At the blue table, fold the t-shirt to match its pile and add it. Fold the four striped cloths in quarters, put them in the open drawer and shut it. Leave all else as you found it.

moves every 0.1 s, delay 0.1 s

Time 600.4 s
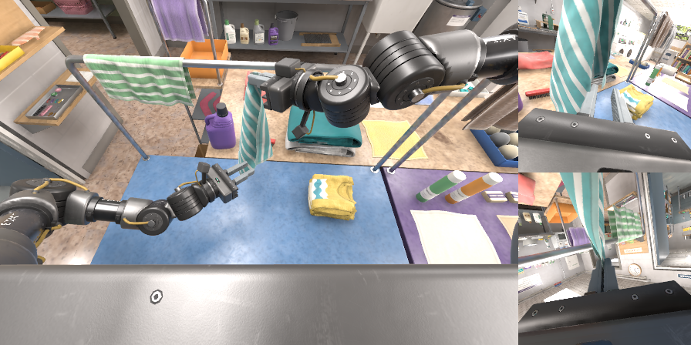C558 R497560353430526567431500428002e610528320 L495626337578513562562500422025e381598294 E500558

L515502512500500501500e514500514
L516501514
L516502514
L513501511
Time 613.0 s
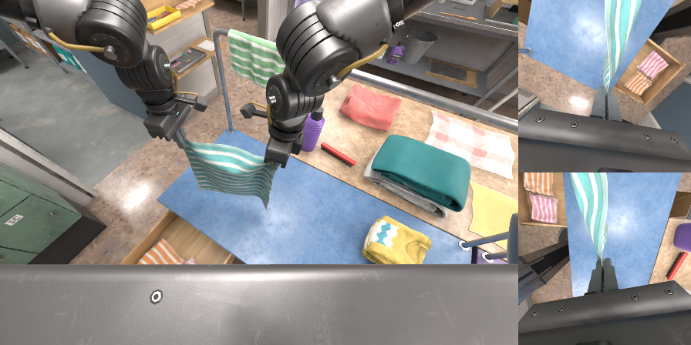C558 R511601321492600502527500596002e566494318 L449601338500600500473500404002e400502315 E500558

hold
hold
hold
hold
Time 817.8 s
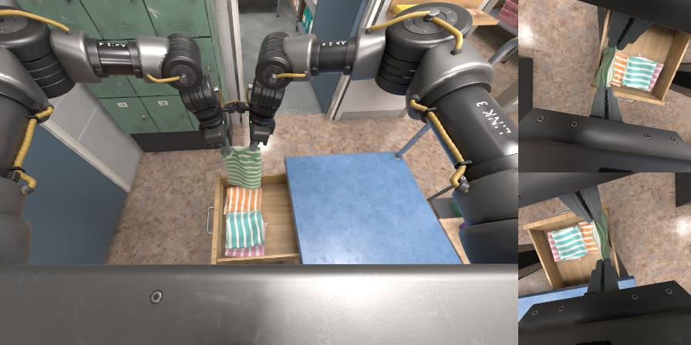C558 R496623353480598499493500600002e564536332 L476623351517598501507500400003e410536329 E500558

R500511499499500500500 L500511498
R500511497 L500511497499500500500
R501511494499500500500 L500512494
R501512490499500500500 L500511491499500500500
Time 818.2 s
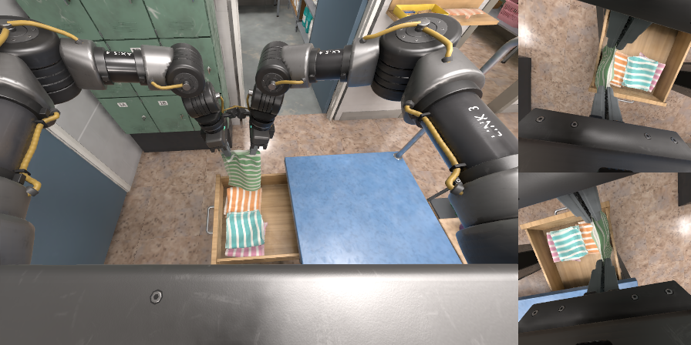C558 R495628352480598498493501600002e563540332 L476628351517598500507499400003e410539329 E500558

R501512488 L501512487499499500500
R501511487499500500500 L501511486
R502512485 L501512485499500500500
R501512484498500500500 L501511485498500500500
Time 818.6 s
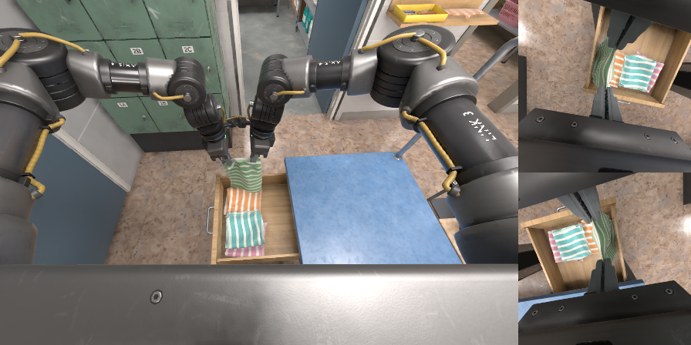C558 R496633347480598496493502600002e565543333 L476633346517598500508498400003e410543329 E500558

R501512484 L501512484498500500500
R502512484 L501512484
R502513484499500500500e500506501 L501512484498500499500
R502512484498500500500e501506500 L501512484
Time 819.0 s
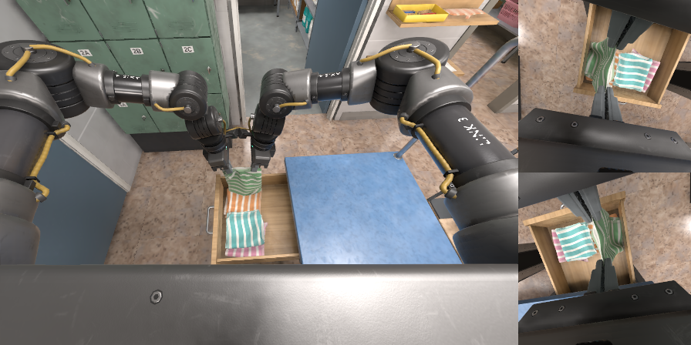C558 R496638341480598495493504600002e566548333 L476638339517598497507496400003e409547329 E500558

R501512485 L501512484498500500500
R501512484498500499500 L501513485
R502512485 L501512485499500500500
R502512486 L501511486499500500500e502506500
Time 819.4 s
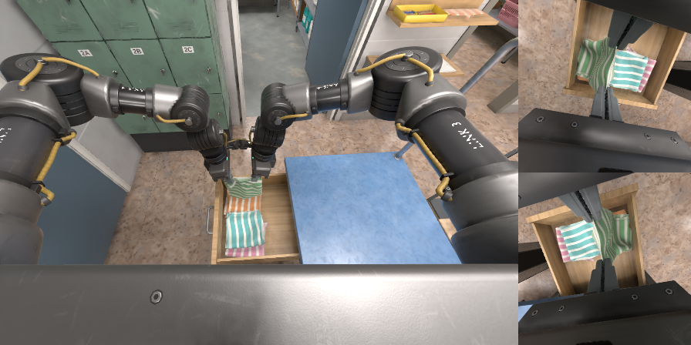C558 R497643334481598492493507600002e566551332 L477643333518598495507494400003e409551328 E500558

R501512486499500500500 L500511486499500500500
R501511486 L501511487499500500500
R501510488 L501510488
R501510488499499500500 L501510488499500500500
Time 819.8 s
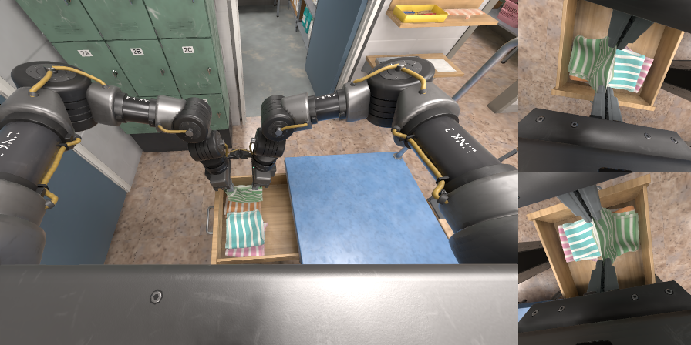C558 R497648329481598491493507600002e567555332 L477648327518598494507492401003e409555328 E500558

R501509490 L500509489
R501508491499500500500 L500508491
R501508491 L501507491
R501507492 L501507492499500500500
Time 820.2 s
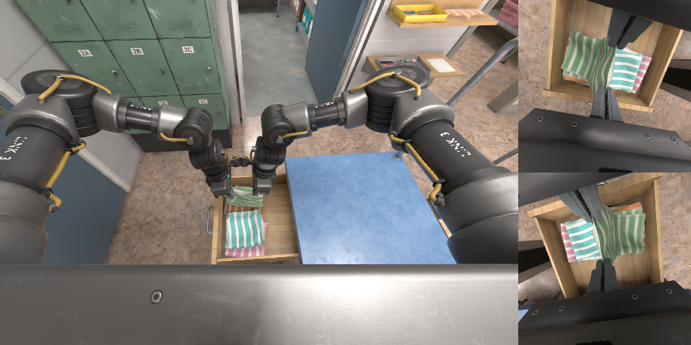C558 R498652325481598490493509599002e567559332 L477652323518598493507492401003e409558328 E500558

R500504495
L500501499
hold
hold
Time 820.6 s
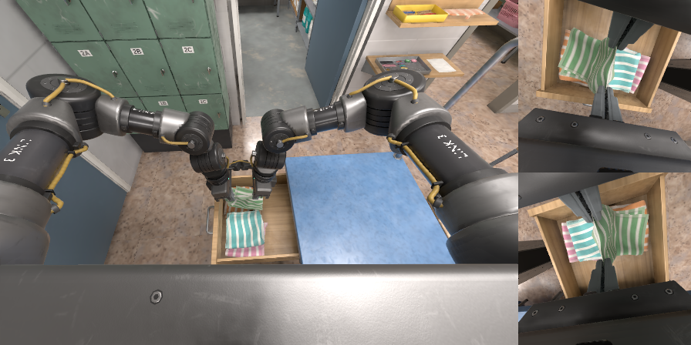C558 R497653323481598490493509599002e567561331 L478653322518598492507491401003e410560328 E500558

hold
hold
hold
R500502497500501500500 L499502497500501500500
R500504493 L499504494500502500500
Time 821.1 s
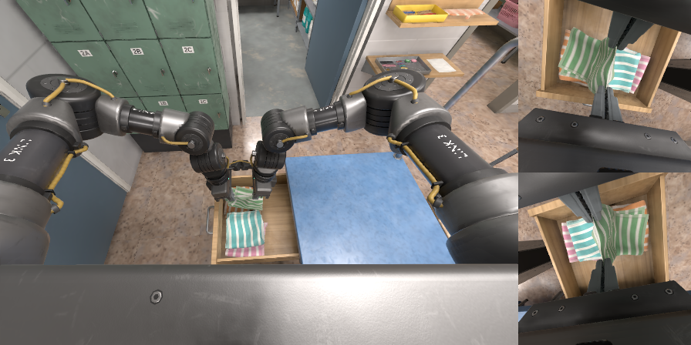C558 R497653323481598490493509599002e567561331 L478653322518598492507491401003e410560328 E500558

R500506490499502500500 L499506492500502499500
R499506489499503499500 L499506492500502499500
R499507489499503499500 L499507492500503500500
R499507490500503499500 L499506492500503500500
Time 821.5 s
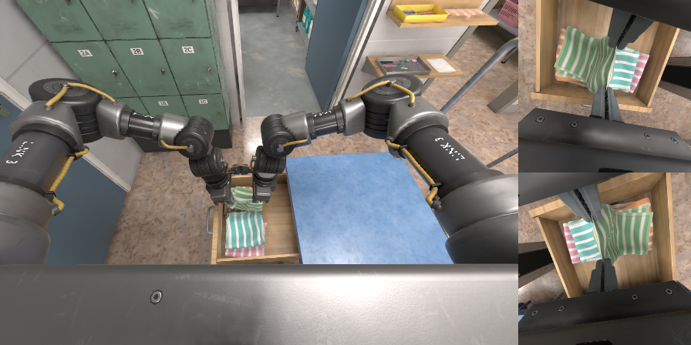C558 R497655320480598490496510599002e566563331 L477655319518598492504491401003e409562327 E500558

R500507490500503500500 L499507491499503500500
R500507490500503500500 L499507492499503499500
R499507491499503500500 L499507493499504499500
R499507492499503499500 L498507495500504499500
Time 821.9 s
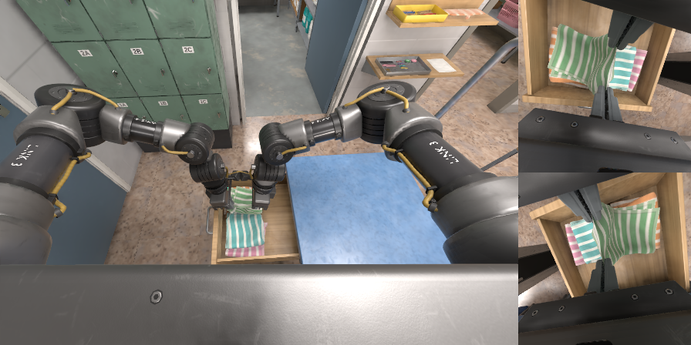C558 R497658316481598491500510600002e566566330 L477658316518598490500490400003e409565326 E500558

R499508493499503499500 L498508496499503500500
R499508494498503499500 L499507496498503500500
R500507495498503500500 L500507496498503500500
R500507495498503500500 L500507497498503499500
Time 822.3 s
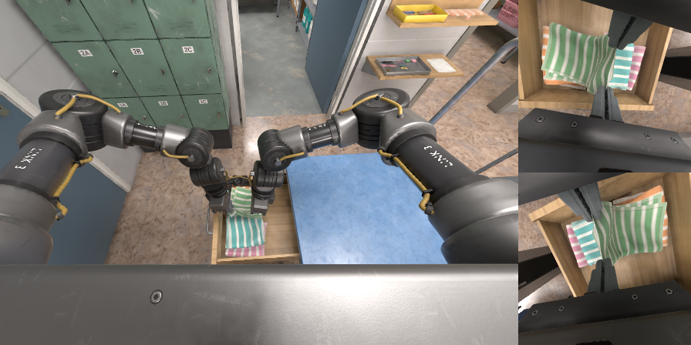C558 R497661313481598490505512599002e565569329 L476661314518598488495489401003e409567326 E500558

R500508497498503499500 L500507499498502499500
R500508499498502499500e497503499 L499508501498502499500
R500508504497501499500 L499508505497502500500
R500508508497501500500 L500509509497501500500
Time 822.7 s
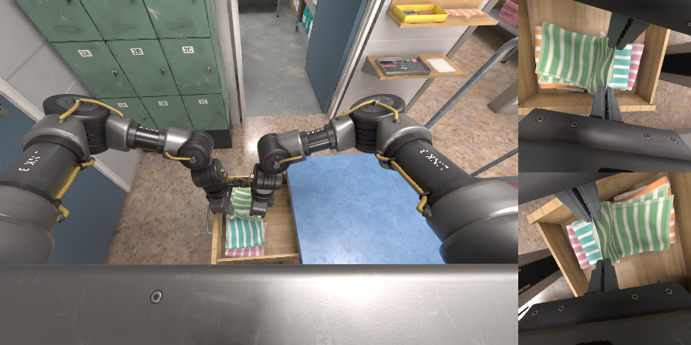C558 R496664312481597487509514599002e564572329 L476664313519597485491486401003e409569325 E500558

R501509513496501500500 L501509514497501500500
R502510516497501500500 L501509517497501500500e507501502
R501510517497501499500 L501508518497501499500e509499503
R501510517497502499500 L501509519497501499500
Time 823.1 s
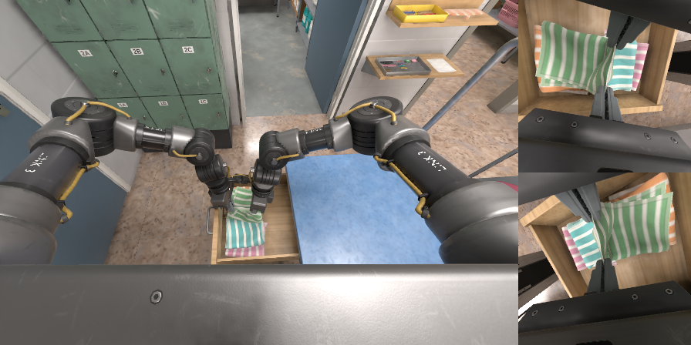C558 R496668316481597483510519598002e564573328 L476668318519596480489481402003e411571326 E500558

R501509517497501499500 L501509518497501500500
R501510517497501500500 L501510517497501500500
R501510516 L501510516
R501511515 L500511515
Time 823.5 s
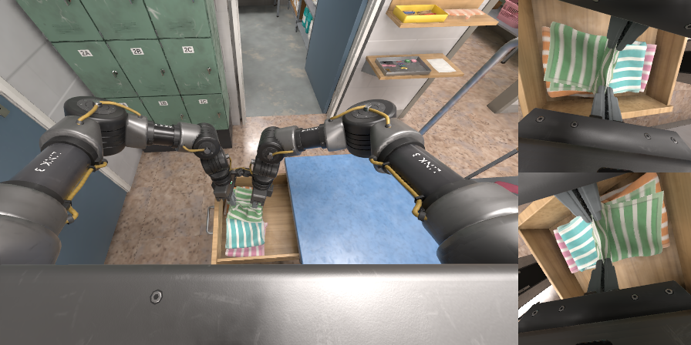C558 R497672323482596479512524596002e562575328 L477672326519595475488477403003e416572327 E500558

R501511514 L501511514
R501511513 L500511513
R501511513 L501510513
R501510513 L501509513
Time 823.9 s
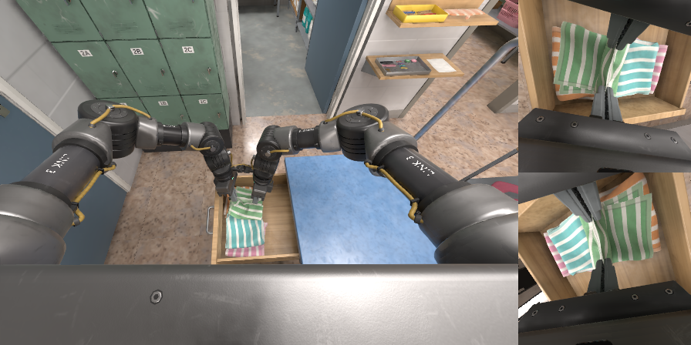C558 R497677329481596478512524596002e559577327 L477677332519595474488476404003e420574327 E500558

R501509512 L501509513
R501508511 L501508512
R501508510501500499500 L500507510
R501507510 L500507510501500500500
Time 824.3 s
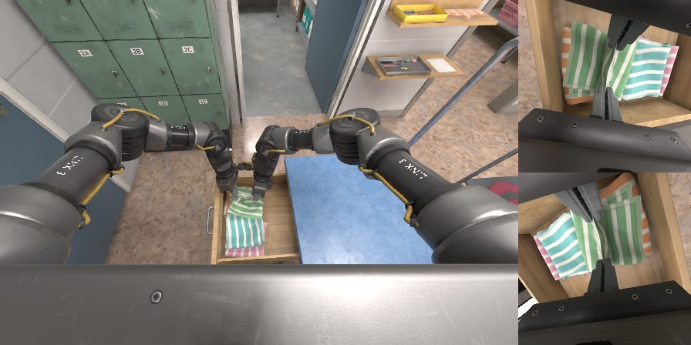C558 R497681334481596478512524596002e555579326 L478681337519595474488476404003e424576326 E500558

R501506509501500500500 L500506509502500500500
R501506509502500500500 L500505509
R501505508502500500500 L501505508502500500500
R501505508 L501505508
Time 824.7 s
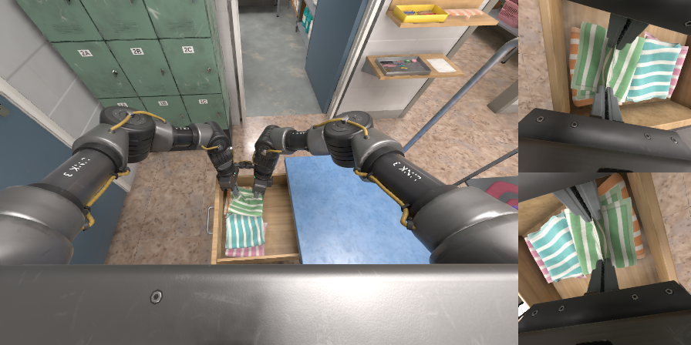C558 R498683338482596480512522597002e553580325 L478683341519595476487478403003e427578326 E500558

R501504507501500500500 L501504507
R501504506501500500500 L500503507501500500500
R501503506502500500500 L500503506502500500500
R500503505 L500503505
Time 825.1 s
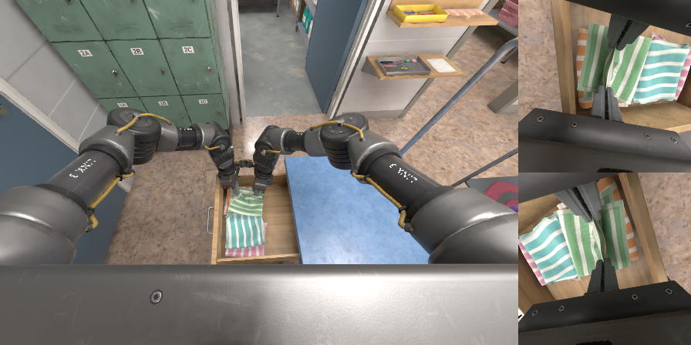C558 R498685341482597482512521597002e551581324 L478685344519596478488480403003e430579326 E500558

R500503505 L500502504501500501500
R500502504501500500500 L500502504
R501501502
hold
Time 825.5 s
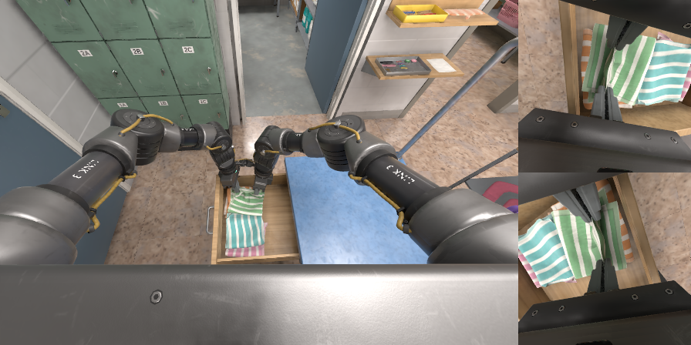C558 R498686343482597483512519597002e550582323 L478686346519596479488481403003e432579326 E500558

hold
hold
R500500500500500500511 L500500500500500500511
hold
R500500499
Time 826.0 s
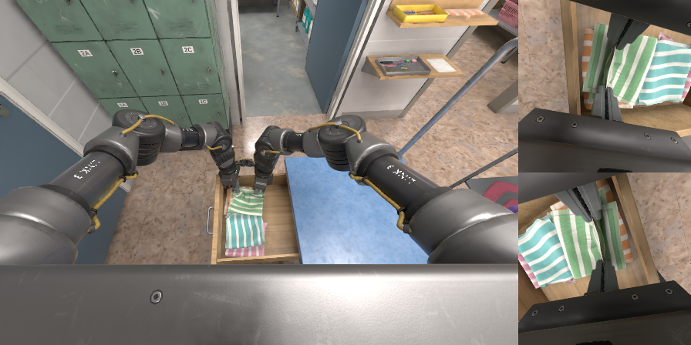C558 R498686344481597484512519598002e550582324 L478686346518596479488481403003e432580326 E500558

hold
hold
hold
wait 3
R500500500 L500500500501500500500
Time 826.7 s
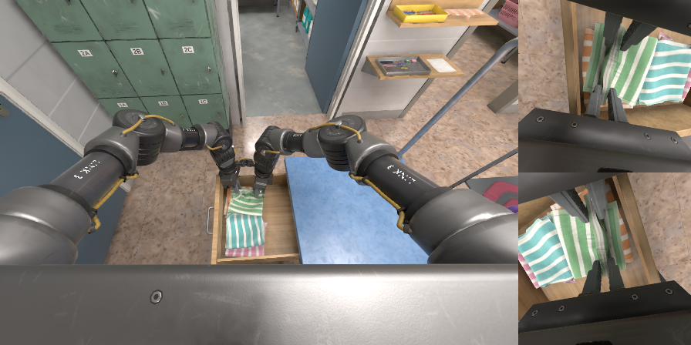C558 R498686343481597484512519598013e550582324 L478687346518596479488481403014e432580326 E500558

hold
R500501500501500500500 L500500501501500500500
L500501501501500500500
R500501501501500500500 L500501501501500500500
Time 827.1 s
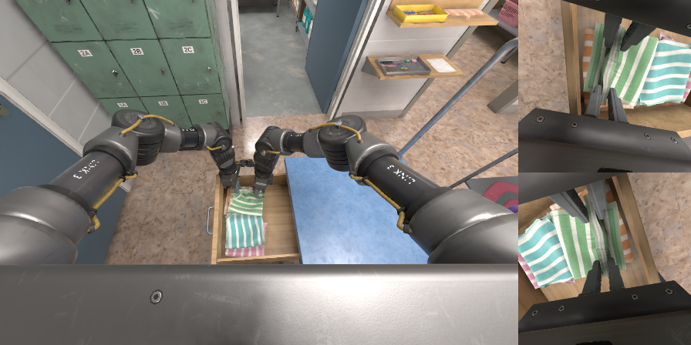C558 R498687344482597485512518598013e550582324 L478687346518596480488482402014e432580326 E500558

R500501501501500500500 L500501501502500500500
R500501501502500500500
R500501501 L500501501502500500500
R500500502502500500500 L500500502502499500500
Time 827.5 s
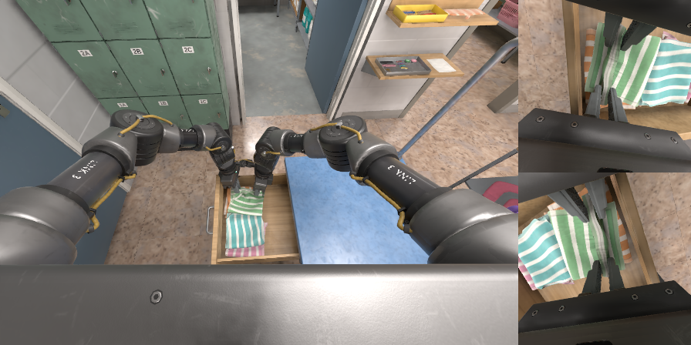C558 R498687344482597486512516598013e551582323 L478687347518597482488484402014e431580326 E500558

R500500503503500500500 L500500502503499500500
R500500504504500500500 L501500503504499500500
R500500505505500501500 L501500504504499500500
R501500505505499501500 L501500505504499501500
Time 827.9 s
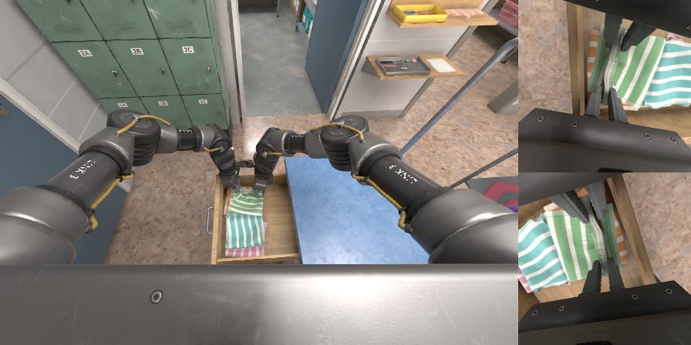C558 R498687345481598491512512599013e552582324 L479687348519597487489489401014e429580326 E500558

R502500505504499500500 L500500505504499501500
R501500504504499500500e502496502 L501500504505500500500
R500499504504499500500 L500499503504499500500
R500496503504499500500 L500495503504499500500
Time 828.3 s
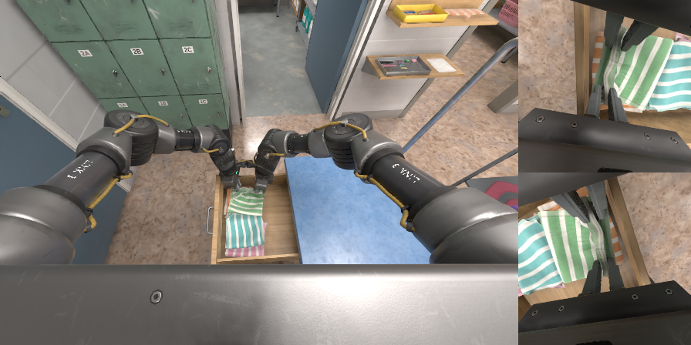C558 R498687347481598496511506599013e553581324 L478687350518598493490495401014e428580326 E500558

R500492504504499501500 L501492502504499500500
R501489503503499501500 L501490501503499500500
R501488501502498500500 L500488500502498501500
R500486500501498500500 L500485500501498501500e495486504
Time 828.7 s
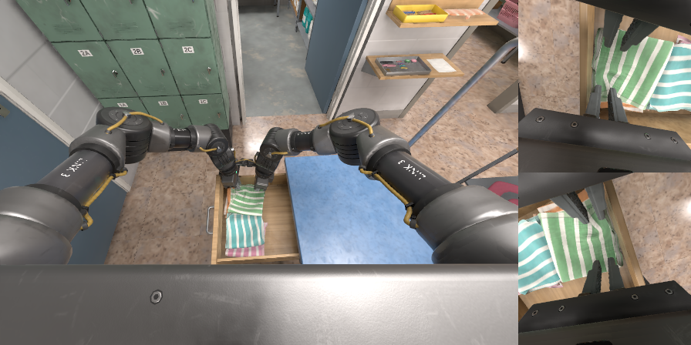C558 R499684349480598501509501600013e556579326 L479684350518598498492500400014e425578326 E500558

R500484500500498500500 L499484498500498500500
R500482499500498500500 L499482497500498500500
R499480498500497500500 L499481497500497500500
R499479498500497500500 L500479496
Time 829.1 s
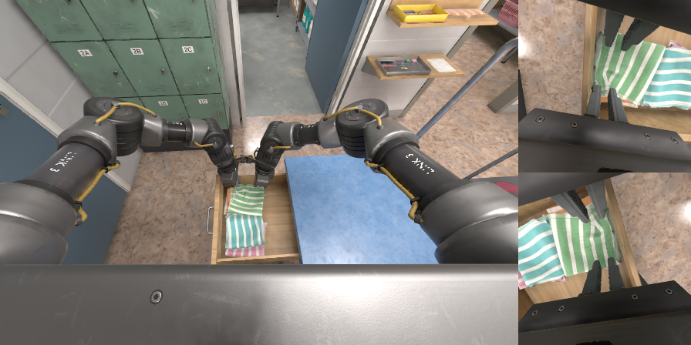C558 R499677348480598501506500600013e559574327 L479677350517598500495501400014e422573327 E500558

R499480498 L499479496500498500500
R499480498500498500500 L499480496500498500500
R499482498e502484504 L499482496
R500488499 L500488497
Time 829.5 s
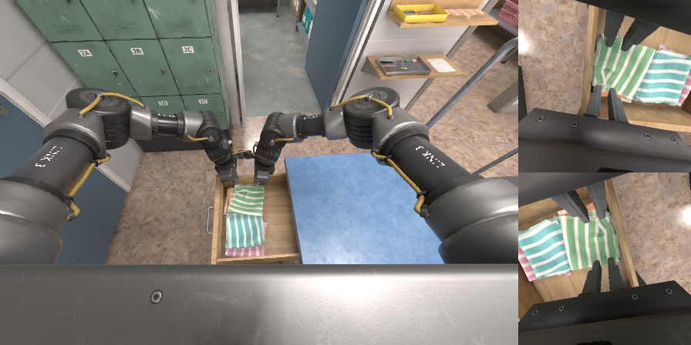C558 R498669348480598501502500600013e561569329 L478669348517598500498501400014e418568328 E500558

hold
hold
R499500500
hold
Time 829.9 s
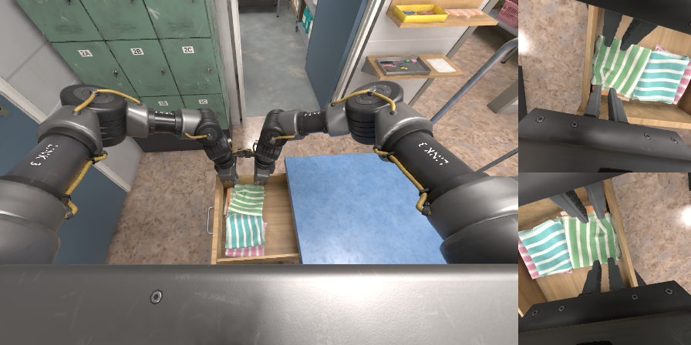C558 R498667347480598500502500600013e561566330 L478667348517598500498501400014e417566328 E500558

hold
R500494499 L494497497500499498500
R501488499 L489494493500498496500
R501483499 L484492491500498495500
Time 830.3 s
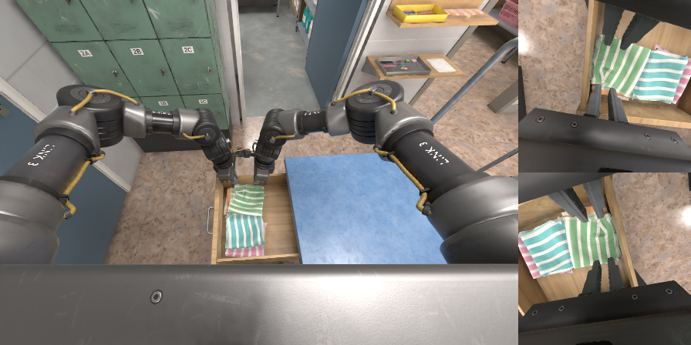C558 R498666347480598500502500600013e561566330 L476666347519598500499500400014e416566328 E500558

R501483498 L484492490500498495500
R502482498 L483492490500498495500
R503481498 L483492489500498494500
R505480497 L482493488500498493500
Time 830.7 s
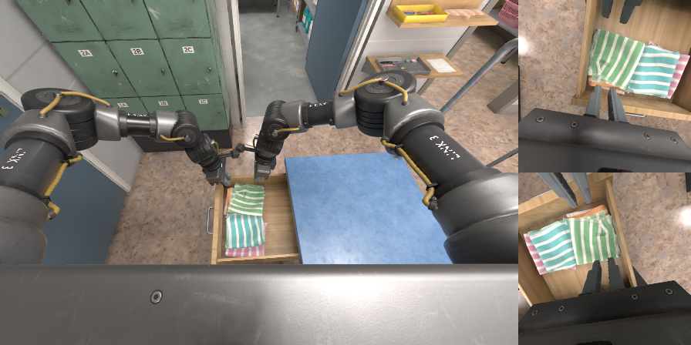C558 R499659347480598501502500600013e564561331 L470663343526597501502501400014e404565325 E500558

R505479497 L480494486500498493500e465497484
R505480496 L480495485500497493500
R505479497500500500540 L480495485500497493500
R506480496499499500540 L481497485500498492500
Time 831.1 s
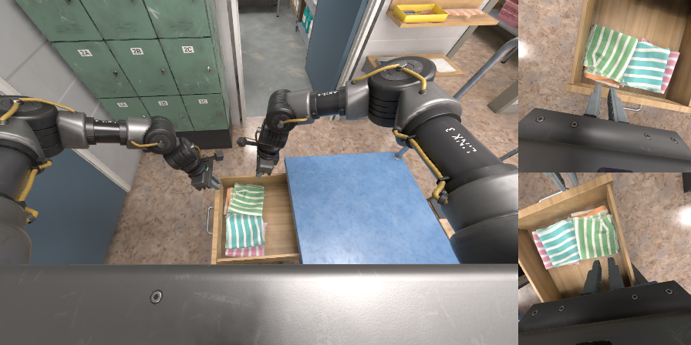C558 R501650345480598501502500600013e568555332 L462660337535594502506500400014e389564318 E500558

R507480496500499500540e509483501 L480499484500499490500
R508481495500500500540e509484501 L479502482500499488500
R509481495500500500540e510485501 L478503481501499487500
R511481494499500500540 L477505479501500486500
